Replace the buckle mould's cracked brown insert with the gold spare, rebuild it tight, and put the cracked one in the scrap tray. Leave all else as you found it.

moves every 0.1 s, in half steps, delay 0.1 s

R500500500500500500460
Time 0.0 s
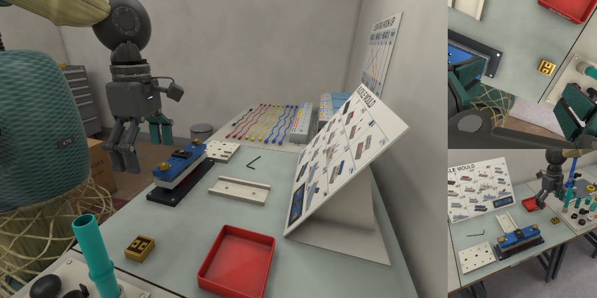C525 R460551350500600500473500404112e361448300

R499504506500488500460
R499512517500470500460
R498516534500446500460e524524485
R498516554500422500480e534532482
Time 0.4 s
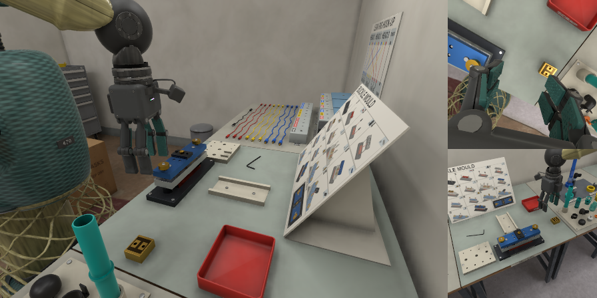C525 R460553352500600500489500401064e363449299

R497518566500408500500e541534486
R496518573502404501500e546534490
R497518571502406501500e546534494
R497520566503410499500e547534497
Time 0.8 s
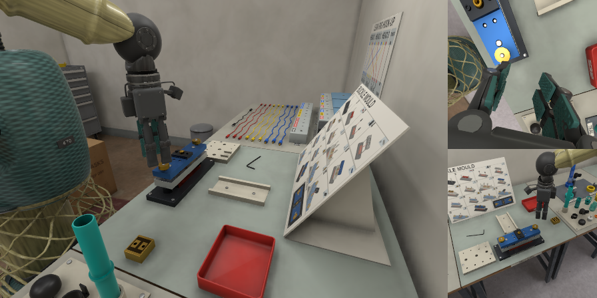C525 R459556367500600499556500417048e372456296

R497526556503420499500e543534497
R497530540500436500500e538530497
R499534522500462500500
R499534508503486499500
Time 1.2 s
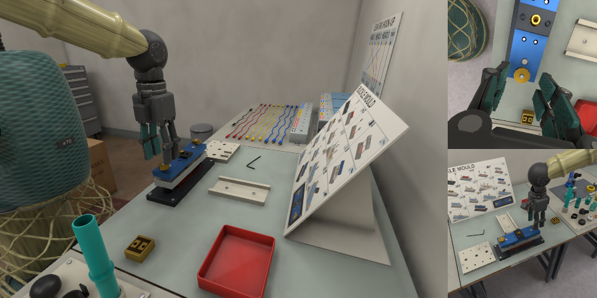C525 R459562377500600499591500459048e381463296

R499524502
R500510500500500500500
hold
hold
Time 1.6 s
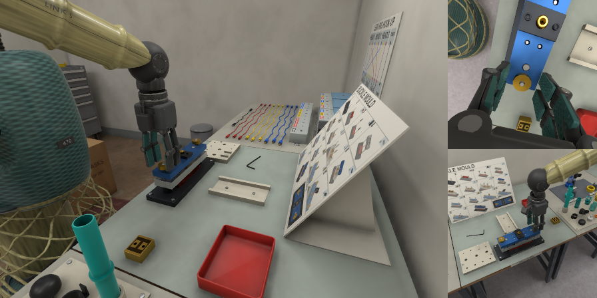C525 R459567378500600500592500462048e384465296

R498500499500500500490
R498506499
R500510500500500500460
R500508500500500500463
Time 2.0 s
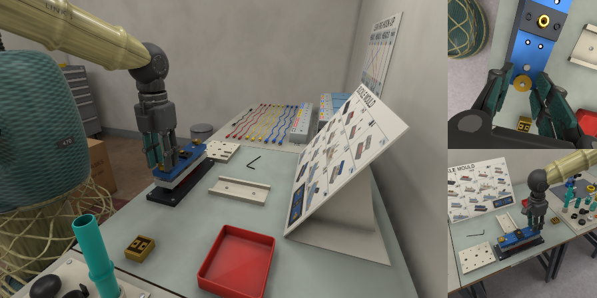C525 R459568378500600500592500462034e384465296

hold
hold
R500502500500494500500
R500502500500456500500e506524481
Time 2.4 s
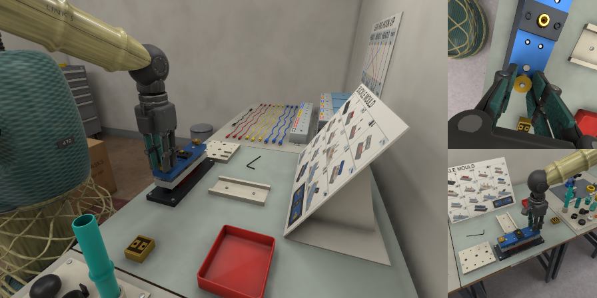C525 R459568377500600500593500462025e384465296

R500502500500414500500
R500502500501394498500e510548467
R500502500503398499510
R500502500502438501508
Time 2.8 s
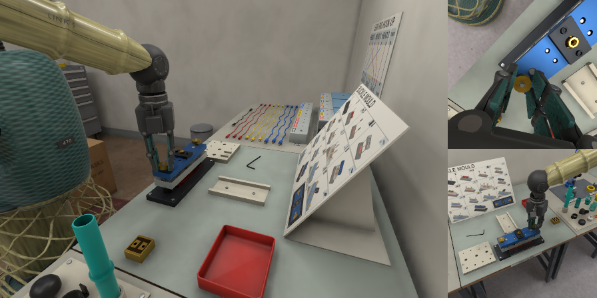C525 R459568377500600500597500524025e386472291

R499502502500478500500
hold
hold
R507500503
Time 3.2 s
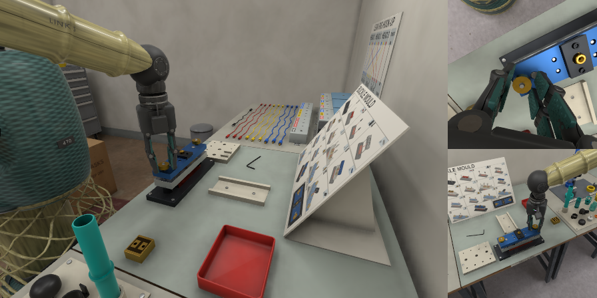C525 R459568378500600500591500542033e387475289

R516500503
R523500482e501512492
R524500460e490520478
R509500460
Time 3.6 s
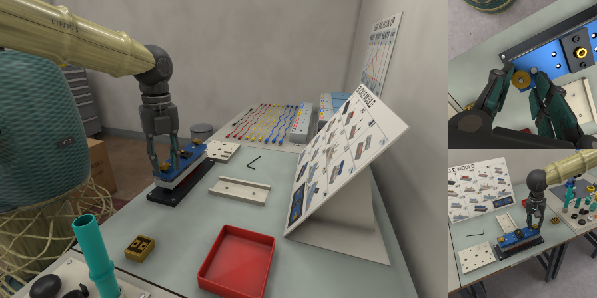C525 R461568375499600500591501542035e387476289

R482500486
R458498540
R453498580e523474537
R476498568e532484536
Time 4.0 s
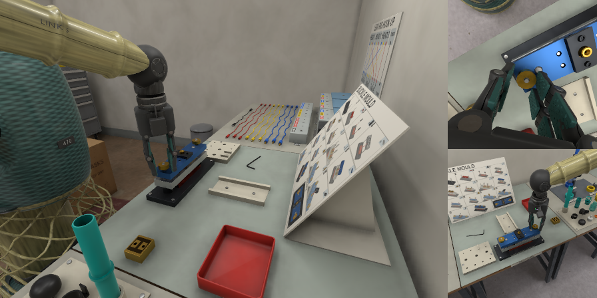C525 R458568378501600500591499541034e385476287

R510498526
R539500462
R547502420
R523502434e470524460
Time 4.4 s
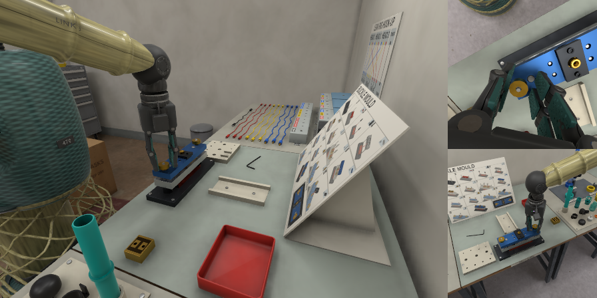C525 R460568377499600499591501541034e388475291

R489500475e475512473
R461500539e499488508
R453498582e523472537
R475500570
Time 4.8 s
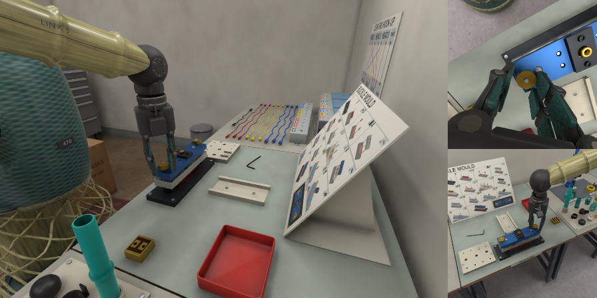C525 R458568378501600500591499541034e385477287

R512500527
R539500461
R547500420e477530459
R523500434
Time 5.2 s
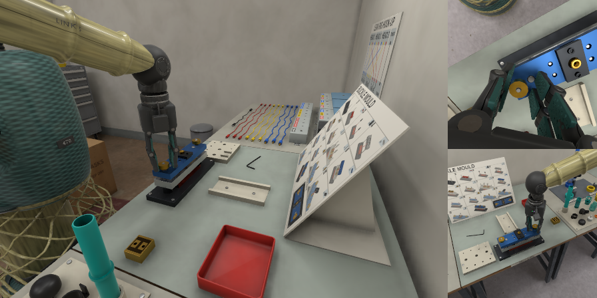C525 R460568377499600499591501541034e388474291

R489500475
R461498539
R453498580e522474534
R476498568e530484535
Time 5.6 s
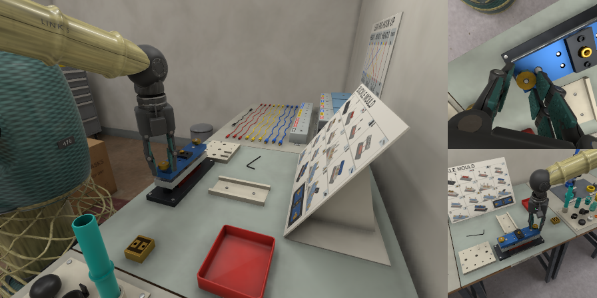C525 R458568378501600500591499541034e385476287

R512500527
R539500462
R547500420
R524500432e470524458
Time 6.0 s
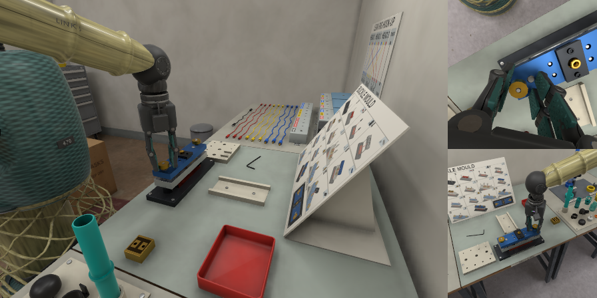C525 R460568377499600499591501541034e388475291

R489502475
R461500539
R453498580
R476498568e529482537
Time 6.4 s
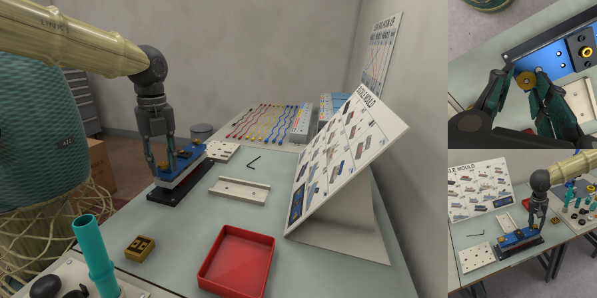C525 R458569378501600500591499541034e385476287

R510498526e527502518
R539500462e502518486
R546502422e479526462
R524500432e469520462
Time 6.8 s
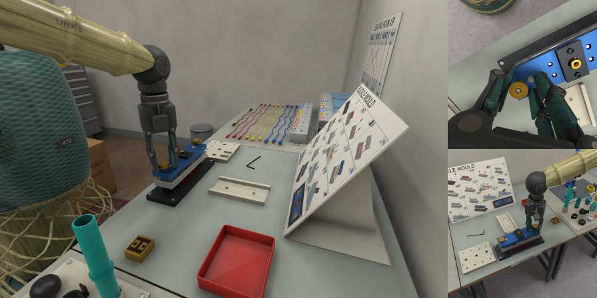C525 R460568377499600500591501541034e388475290

R488500473e473506477
R461498539e498486510
R453496582e523472537
R475498570
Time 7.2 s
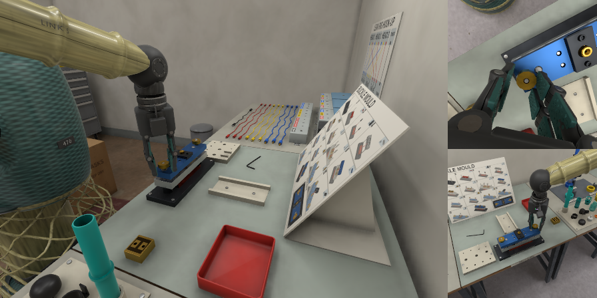C525 R458569378501600500591499541034e385477287

R510498531
R528500486
R528500462
R516496468
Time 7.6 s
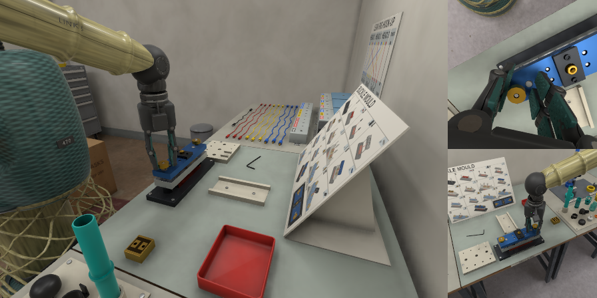C525 R458568381499600499591501541035e389474292

R502494486501498498465
R495494498
R496496500
R499496502
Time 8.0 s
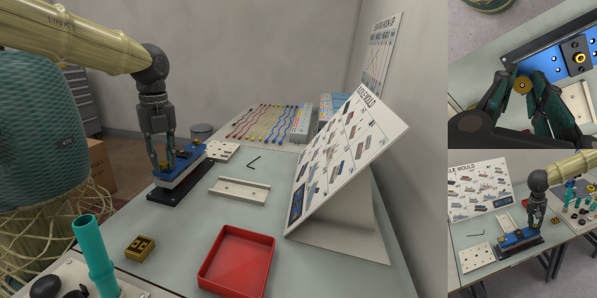C525 R459568377500600500591500542026e387475289

hold
R499492502
R499490502
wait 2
R499498502
hold
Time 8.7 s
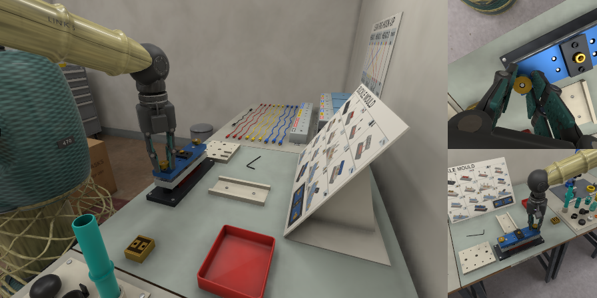C525 R459568377500600500591500542025e386475289

hold
hold
R500500500
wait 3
R499500502500500500510
R499500502500500500508
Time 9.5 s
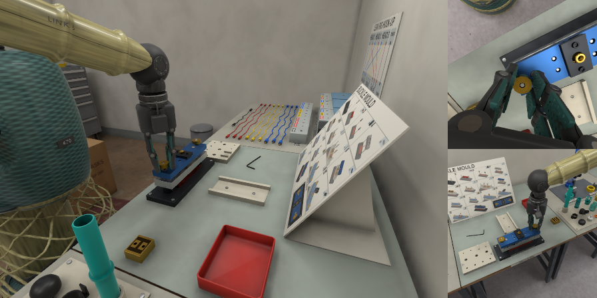C525 R459568377500600500591500542025e386475289

hold
hold
R502500501
R509502504
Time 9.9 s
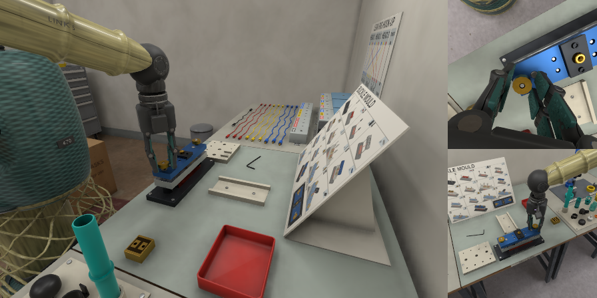C525 R459568378500600500591500542033e387475289

R517504501
R522502479
R524502460
R506500461
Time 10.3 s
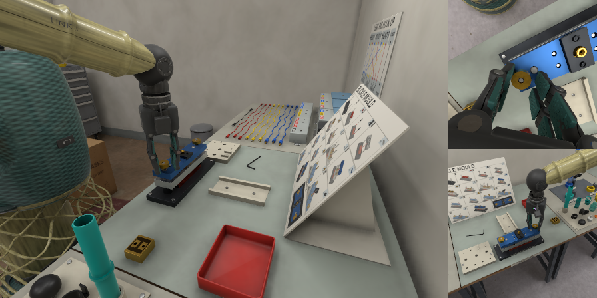C525 R461568375499600500591501542035e387475289

R481500489e478504481
R458498545e500488509
R455498581e523474537
R479500567e531480538
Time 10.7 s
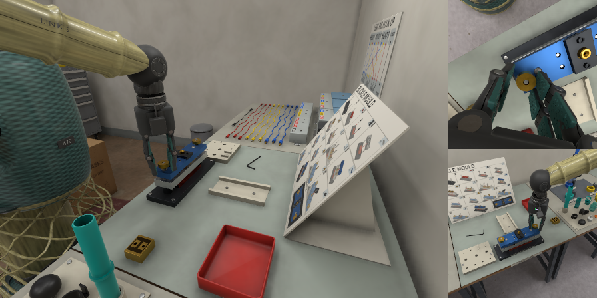C525 R457568378501600500591499541035e385476287

R512500527e525496522
R530500483e506510496
R526500461e490516478
R513496471
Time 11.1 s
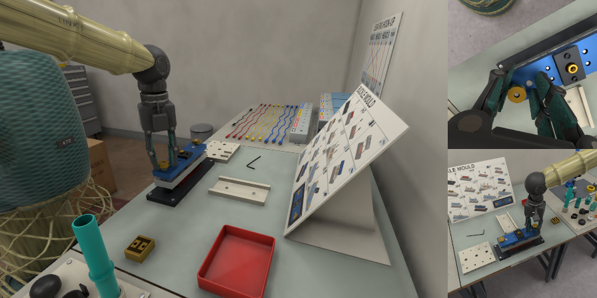C525 R458568380499600500591501541035e389474292

R499494488501500498466
R493494497
hold
hold
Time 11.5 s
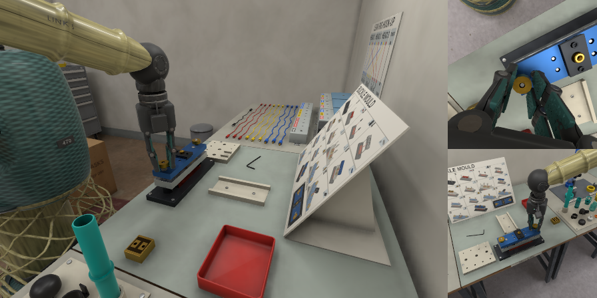C525 R459567377500600500591500541026e386475289

hold
R500494500
R500492500
hold
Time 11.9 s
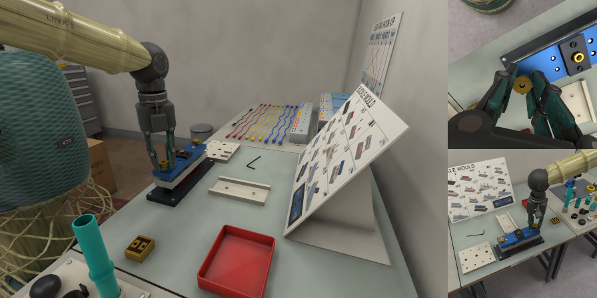C525 R459567377500600500591500541025e386475289

hold
R500496500
R500482500
R499468497500504500500
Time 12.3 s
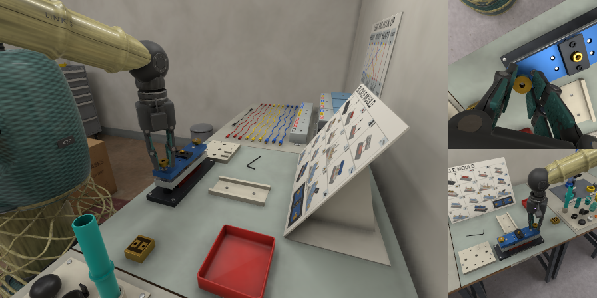C525 R459566377500600500591500541025e386474289

R492470474500530500500
R486486448500562500500e451486478
R479524425500580500500e448500468
R477566418499584502500e456510465
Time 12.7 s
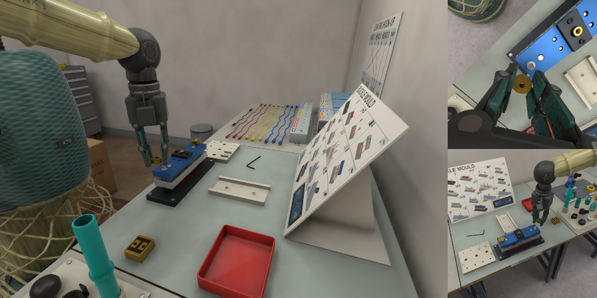C525 R456562369501600501599499510025e379471286

R483594435499570502500e481520474
R487602459497548501500e506524485
R494586480498526499500
R497564492498512499500
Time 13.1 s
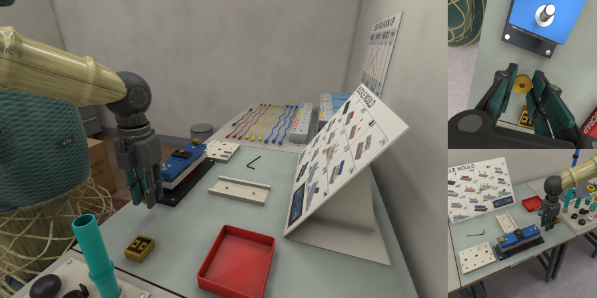C525 R453582357500600500594500465025e374475281

R498542499
R499528502
hold
R500504500
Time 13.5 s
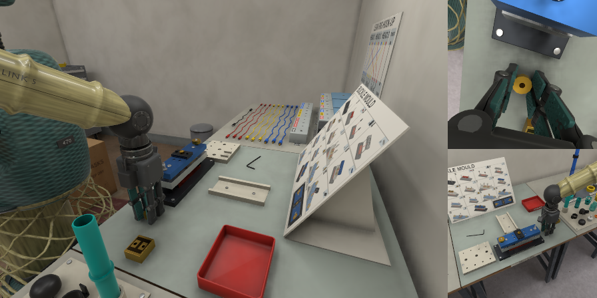C525 R453590356500600500592500462025e378477281

hold
hold
R500500500
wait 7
R500500500500500500516
hold
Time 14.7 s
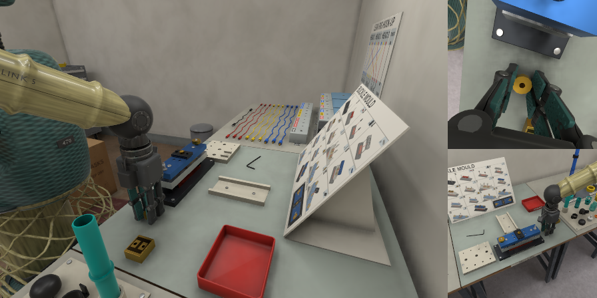C525 R453590356500600500592500462026e378477281

hold
hold
R499494502
R499480502
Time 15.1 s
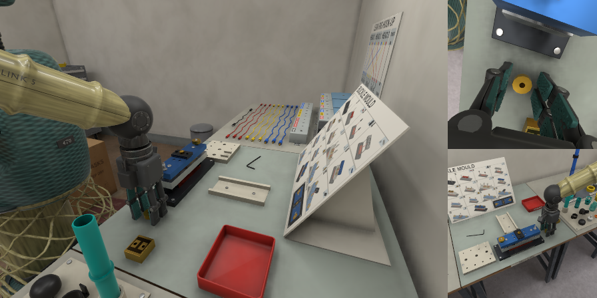C525 R453590356500600500592500462042e378478281

R501458503
R503428508e475478502
R507404518e474470508
R515398540e491458525
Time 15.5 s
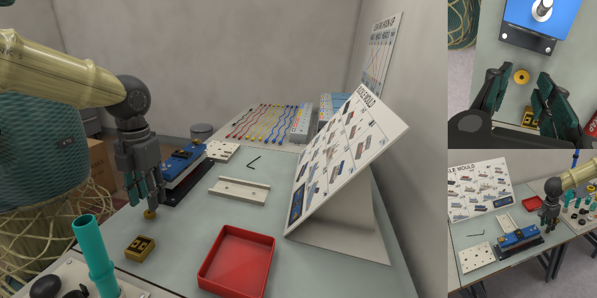C525 R453578357500600500592500462042e374474281

R523402563e514454543
R531422584e537454560
R537442600e553460572
R541464610e565468579
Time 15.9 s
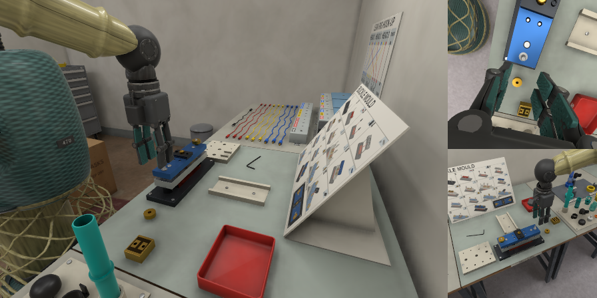C525 R458559372500600500592500462042e376465290

R541480615e570476584
R540496616e572482589
R540508616e574492590
R540520612503500499500e573500587
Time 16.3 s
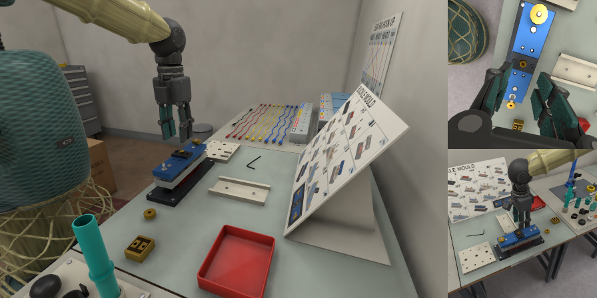C525 R468555397500600499592500462042e392459309

R536530601e567508580
R527538578
R518538552
R509536524
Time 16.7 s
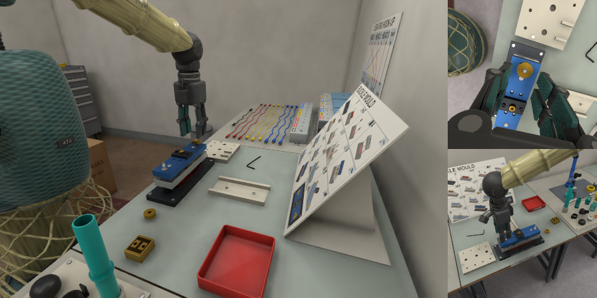C525 R475561416500600500592500462042e406459327

R502532505501500498491
R500524500
R498516499
R500510500
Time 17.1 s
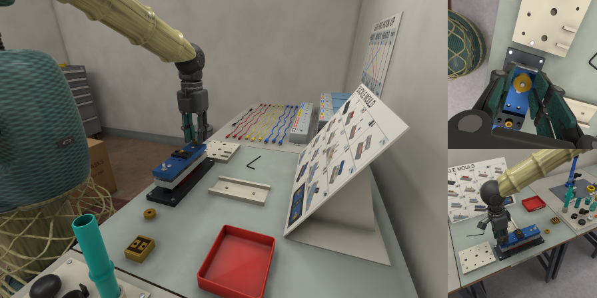C525 R476567418500600500592500462032e410461331

hold
R500500500
hold
R501500498
R509498495
R512498488e503512488
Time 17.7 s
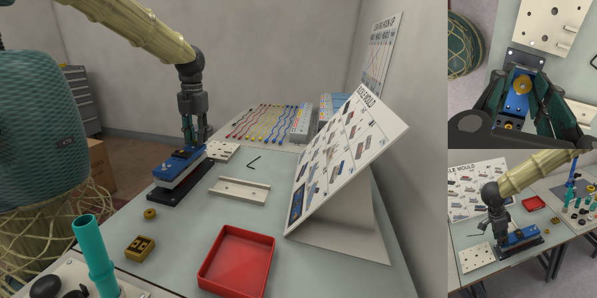C525 R476568418501600500592500462033e410462331

R499500469
R488500453
R479498469
R480498506
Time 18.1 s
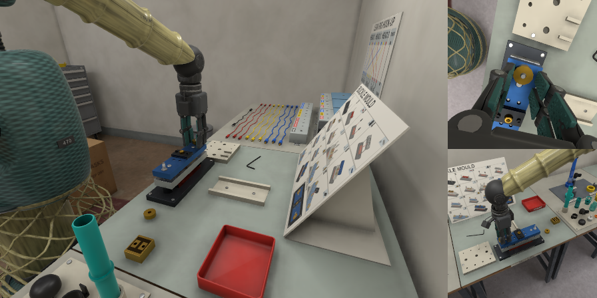C525 R474568413500600500593500462033e408463326

R503500563e525498546
R527498591
R533500563
R524500504
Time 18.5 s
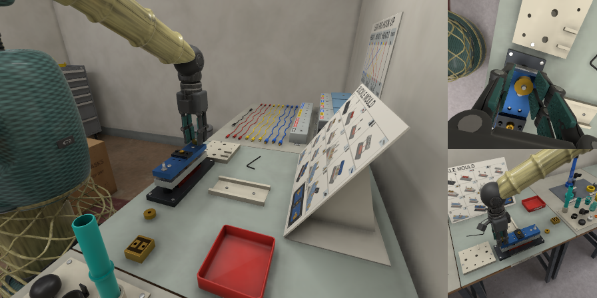C525 R477568421501600499592499461033e412462333

R496500439e482508448
R472500411
R466500439
R476498496
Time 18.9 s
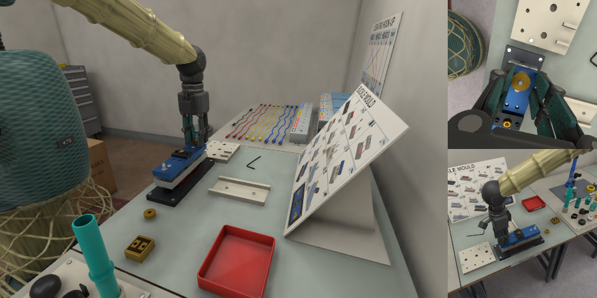C525 R475568414500600501592500461034e409463327

R504498561e524496545
R527498591e546508573
R532500560
R524502504
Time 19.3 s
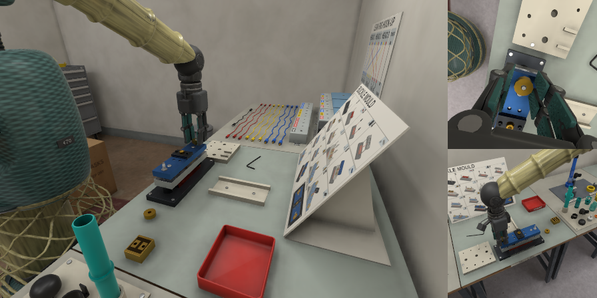C525 R477568421501600500592499461033e412462333

R496500441
R472500411e457496424
R468498440
R476500496
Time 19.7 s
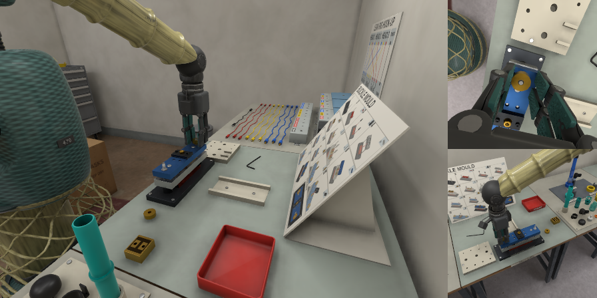C525 R475568414500600500592501461034e409463327

R502500560
R527500591e545506575
R533500563
R524500504
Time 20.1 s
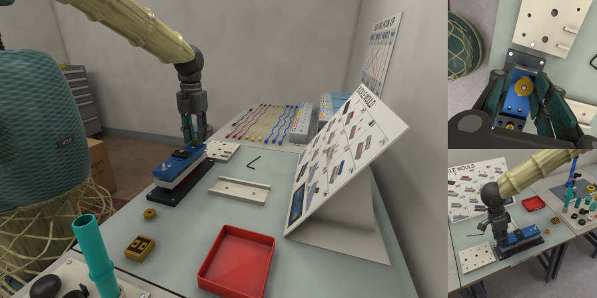C525 R476568421501600499592499461034e412462333

R496500441
R472500411e456498421
R466498439
R475496493
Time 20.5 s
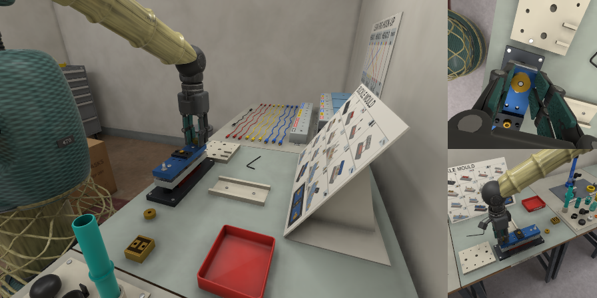C525 R475568415500600500592500462034e409462327

R504498561
R527500591e545508575
R531500562
R524500504
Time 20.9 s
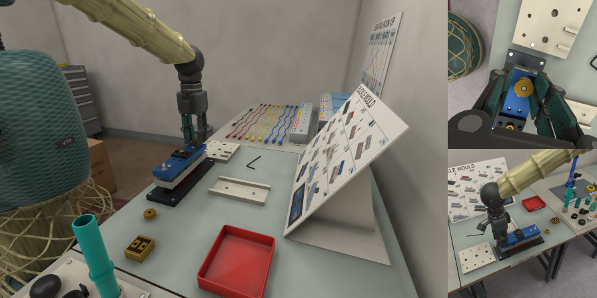C525 R476568421501600499592499461033e412462333

R497498442
R472498411e458496422
R466498439
R476500496500500500500
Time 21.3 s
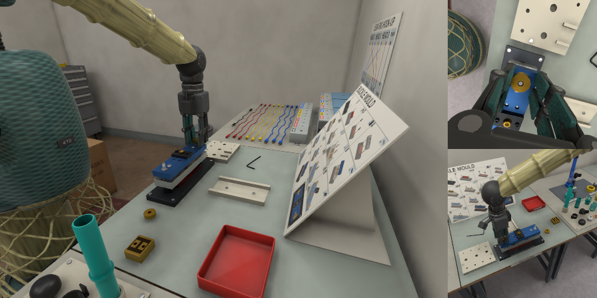C525 R475568414500600500592500462033e409463327

R504500561
R527500591e543506576
R531500562e537516549
R523500503
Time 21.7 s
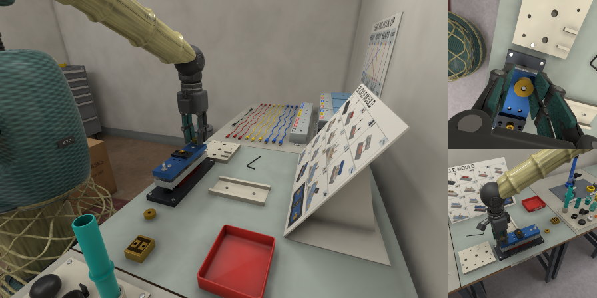C525 R477568421501600500592499461034e412462333

R496500439
R472500411
R468500440e463492444
R473500492e485494485
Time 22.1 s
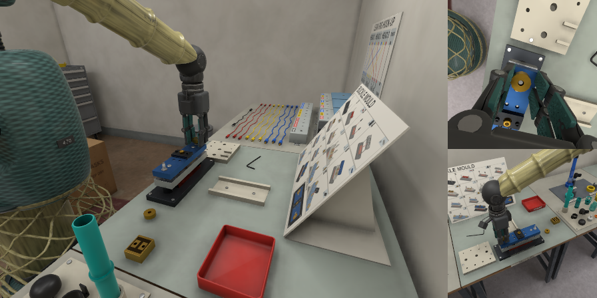C525 R475568414500600500592500461033e409462327

R493500536e509496524
R509498548e522500538
R512496532
R509494509501498503466
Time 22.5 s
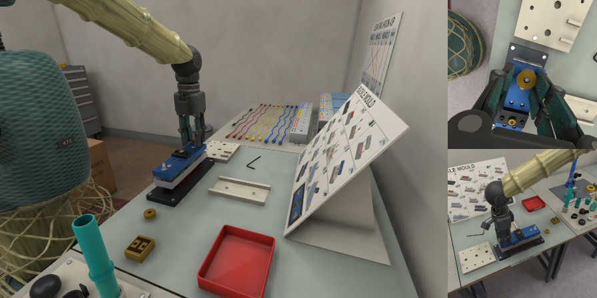C525 R474568417501600500592499461034e409461329

R506494496
hold
hold
R500498500
